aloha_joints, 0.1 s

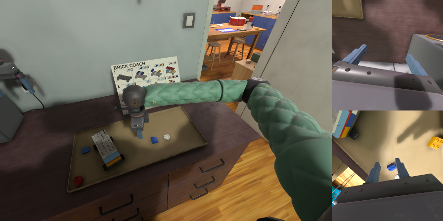R joints 77 31 -86 122 -102 93 8, 587 15 91, 1 0 -100, 99 -14 1, 43. L joints 80 66 -67 96 -93 104 -151, 775 520 262, 0 0 -100, 0 100 0, 110. Torso joints 640. Camera 146 -13 607, 73 -16 -66, -21 -98 1
[1.397, 1.147, -1.174, 1.679, -1.623, 1.810, -2.630, 1.00, 1.338, 0.540, -1.501, 2.127, -1.784, 1.626, 0.138, 0.39, 0.640]

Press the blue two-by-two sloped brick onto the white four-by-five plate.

[1.396, 1.147, -1.174, 1.678, -1.624, 1.809, -2.632, 1.00, 1.332, 0.624, -1.528, 2.162, -1.799, 1.598, -0.140, 0.39, 0.640]
